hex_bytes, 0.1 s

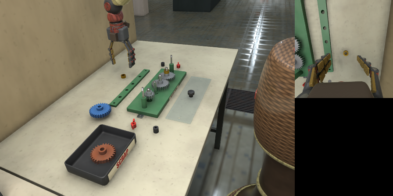R -164 483 1073, 1 100 -1, -91 1 42, 94. Base. Camera 571, -4 55 83, 100 8 0

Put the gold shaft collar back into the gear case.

7FE81387E8008008004A9800800800
